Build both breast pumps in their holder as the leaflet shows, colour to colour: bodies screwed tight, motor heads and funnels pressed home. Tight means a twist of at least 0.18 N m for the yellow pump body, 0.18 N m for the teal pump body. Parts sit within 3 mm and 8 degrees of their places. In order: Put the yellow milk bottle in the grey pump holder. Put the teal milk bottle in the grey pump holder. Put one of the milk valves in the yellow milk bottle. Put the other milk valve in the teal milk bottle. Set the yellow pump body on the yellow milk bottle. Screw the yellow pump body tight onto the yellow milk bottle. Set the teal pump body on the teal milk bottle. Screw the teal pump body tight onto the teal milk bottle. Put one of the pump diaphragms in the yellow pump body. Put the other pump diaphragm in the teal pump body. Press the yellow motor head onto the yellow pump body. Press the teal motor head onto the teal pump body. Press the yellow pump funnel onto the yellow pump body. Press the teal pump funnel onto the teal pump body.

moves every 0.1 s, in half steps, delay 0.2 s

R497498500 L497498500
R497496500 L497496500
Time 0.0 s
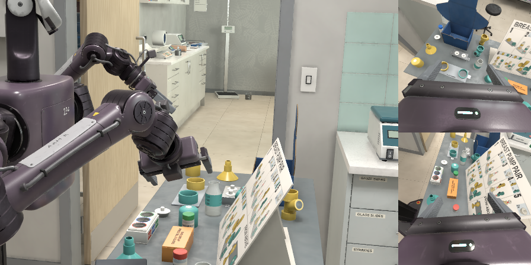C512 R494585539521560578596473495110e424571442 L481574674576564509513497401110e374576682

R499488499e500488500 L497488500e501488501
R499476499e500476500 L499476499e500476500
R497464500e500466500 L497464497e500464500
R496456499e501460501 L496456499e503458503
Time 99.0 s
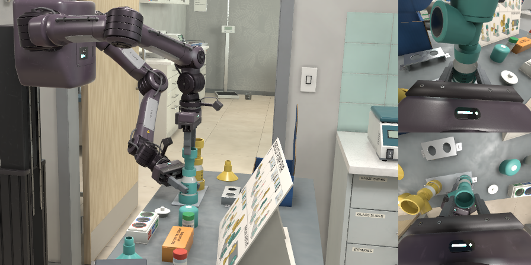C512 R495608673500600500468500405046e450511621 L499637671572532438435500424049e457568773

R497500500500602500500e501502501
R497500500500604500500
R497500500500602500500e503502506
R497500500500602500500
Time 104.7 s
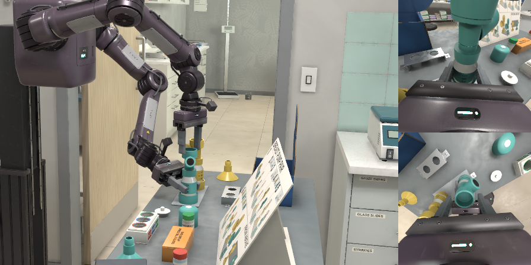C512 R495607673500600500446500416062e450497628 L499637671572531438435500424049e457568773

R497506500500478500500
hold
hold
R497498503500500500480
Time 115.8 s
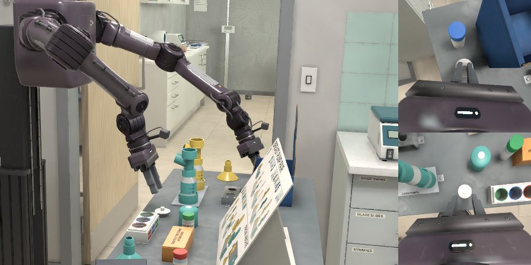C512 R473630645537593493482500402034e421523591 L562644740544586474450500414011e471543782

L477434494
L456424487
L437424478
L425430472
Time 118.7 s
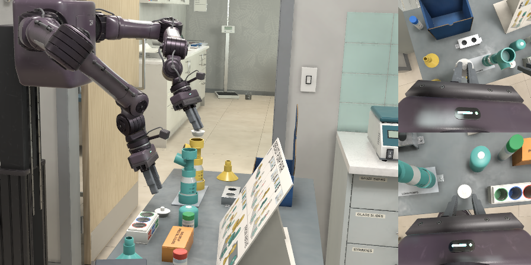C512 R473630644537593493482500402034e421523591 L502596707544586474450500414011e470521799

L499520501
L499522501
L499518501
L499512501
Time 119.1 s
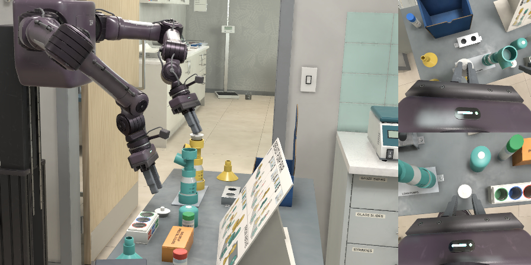C512 R473630645537593493482500402034e421523591 L502600707544586474450500414011e470522798

hold
hold
hold
L497498503500500500523
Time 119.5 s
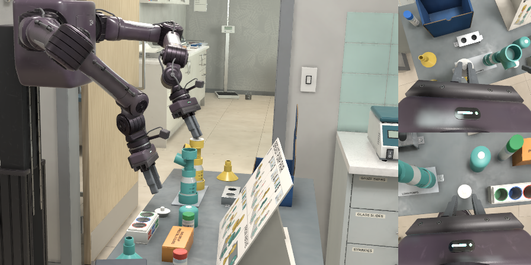C512 R473630645537593493482500402034e421523591 L502603707544586474450500414011e470524798

hold
hold
hold
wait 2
R501508501 L494490503
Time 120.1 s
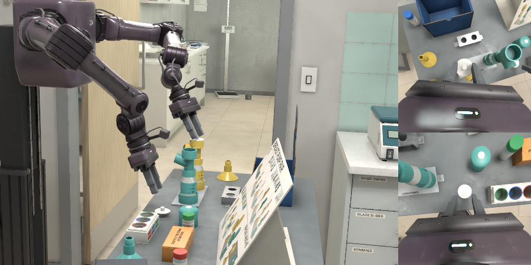C512 R473630645537593493482500402034e421523591 L502603707544586474450500414034e470524798

R508524500 L486474508
R513540499 L478468529500498500540
R518548499e514534514 L475474561501492504540
R516546499e508536511 L478498580503486506540
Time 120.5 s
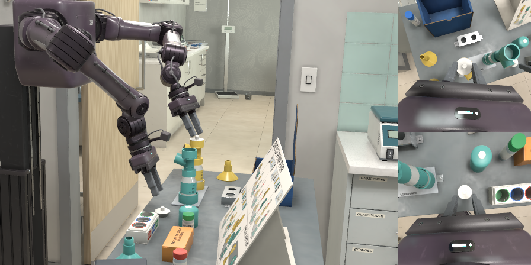C512 R474633644537593493482500402034e422524592 L501600708544586474450500414034e470523799

R511534500e510526513 L484536586503482506540
R508518500e507514507 L488564582503480509540
R503506500 L491572576503482509527
L491574573504482507500
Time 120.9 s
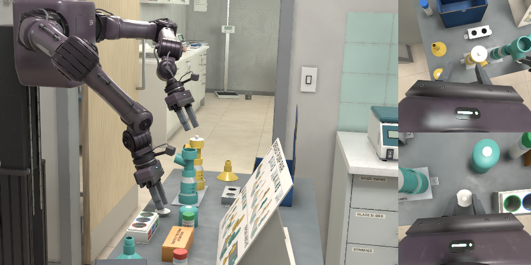C512 R477643644537593493482500402034e425530594 L496601723543588480458500409060e463522810

L489574572504482507500
L489570566501482507500e473514524
L491564559501484507500e480510520
L492550547501490504500
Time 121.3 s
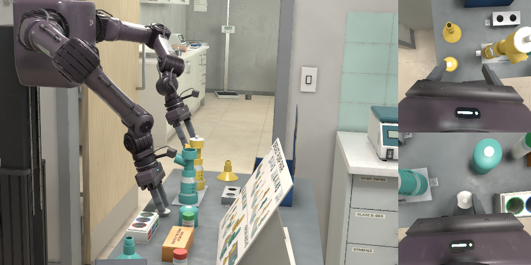C512 R478644644537593493482500402034e425531594 L495618740540591488472500404087e456527819

L494532531501494501500
L497516517501496501500
L497506506
L497500500500498500500
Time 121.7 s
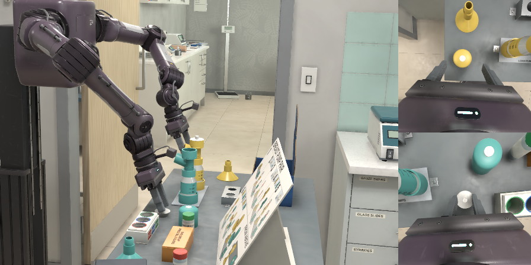C512 R478644644537593493482500402034e425531595 L494629751537592492480500402087e451529822

hold
hold
hold
R497498500500500500475
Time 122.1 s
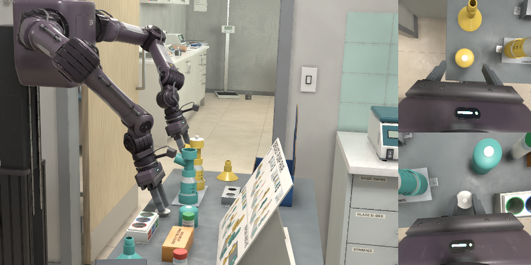C512 R478644644537593493482500402034e425531595 L493630752537593493482500402087e451530822

hold
hold
R500500500
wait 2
R497498500
hold
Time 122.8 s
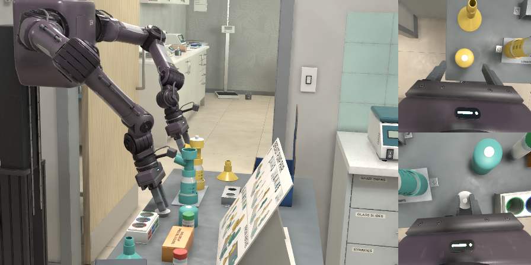C512 R478644644537593493482500402015e425531595 L493630751537593493482500402087e451530822

R497488500
R497470500
R500446503500498500500
R504424507500496500500
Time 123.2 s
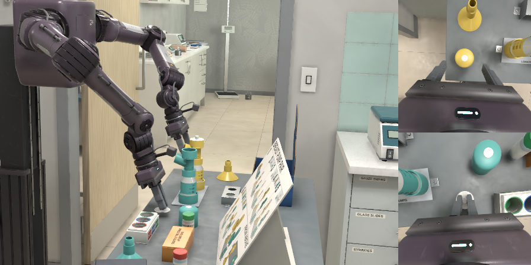C512 R478642644537593493482500402011e424531594 L493630751537593493482500402087e451530822

R508410514500490500500
R511404520500484500500
R514402526499482501500e507456499
R515400527499482501500e513450504
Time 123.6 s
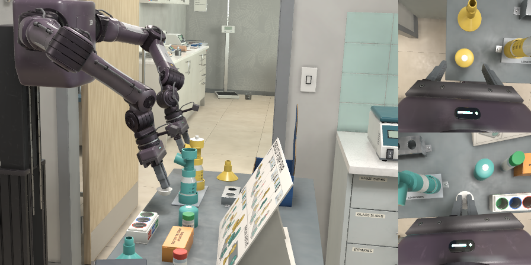C512 R480625646537593496488501401011e422524591 L493630751537593493482500402087e451530822

R518404533500482500500
R522408540500480500500
R525424546500480500500
R531444551500482500500
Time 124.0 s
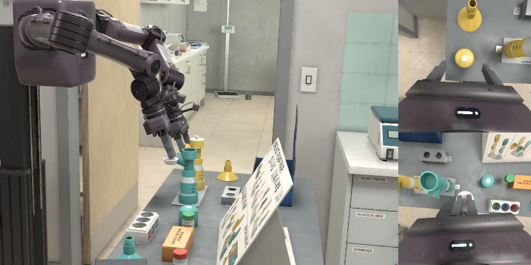C512 R484603653537593501502500400011e422514591 L494630751537593493482500402087e451529822

R528468548500486500500
R519488537500490500500
R511496520
R501500507
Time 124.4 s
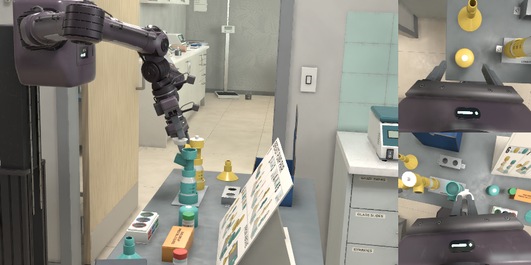C512 R490593663537593505515500401011e429509597 L493630752537593493482500402087e451529822

R497500500
hold
hold
hold
